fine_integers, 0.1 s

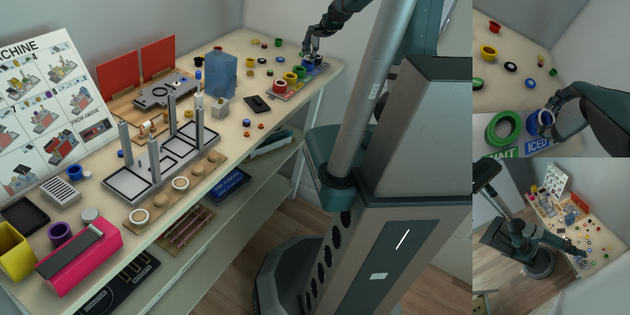R 571 80 903, 0 0 -100, 99 12 0, 34, tips 16 22 125, 24 71 125, 6 72 125. Base. Camera -626 500 1471, 74 -11 -66, -9 -99 7
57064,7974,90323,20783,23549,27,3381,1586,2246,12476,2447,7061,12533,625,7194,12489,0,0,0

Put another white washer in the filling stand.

57068,7983,89414,20781,23538,24,1912,1696,3538,12239,2355,6441,12417,618,6540,12300,3,0,-1
